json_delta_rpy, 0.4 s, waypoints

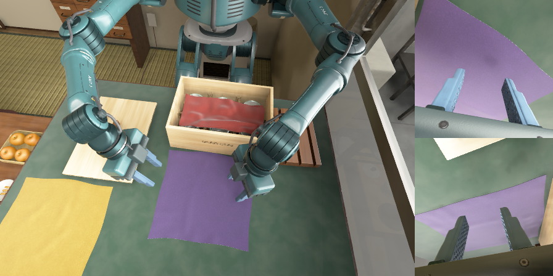R 625 -99 805, 5 46 -89, -99 11 0, 45. L 628 119 789, 11 -23 -97, 92 39 1, 53. Base. Camera 828 57 1342, -52 -5 -85, -12 99 2

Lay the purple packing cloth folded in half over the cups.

{"right": {"position": {"x": 21.0, "y": 36.9, "z": -44.7}, "rotation": {"roll": 0.0, "pitch": -0.1, "yaw": -0.1}}, "left": {"position": {"x": 18.4, "y": 21.9, "z": -30.4}, "rotation": {"roll": -2.1, "pitch": -0.8, "yaw": -19.8}, "grip": 0.42}, "base": {"forward": 0.2, "left": 0.1, "turn_left": 0.0}}
